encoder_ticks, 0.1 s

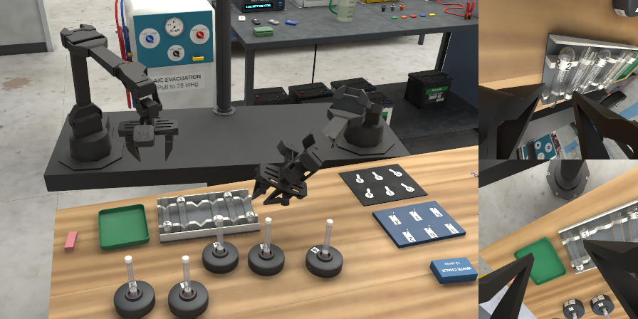R joints 35 8 89 1 84 37, 384 -241 1013, -1 1 -100, 5 100 1, 66. L joints 34 57 32 38 91 -147, 474 39 926, -34 -52 -78, 6 -84 53, 37. Camera 1476 -137 1713, -83 10 -55, 11 99 1
2444,2135,3056,2059,3002,2472,66,2434,2691,2409,2486,3085,371,37

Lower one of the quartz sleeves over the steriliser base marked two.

2444,2135,3056,2059,3002,2472,66,2438,2692,2422,2485,3066,370,37
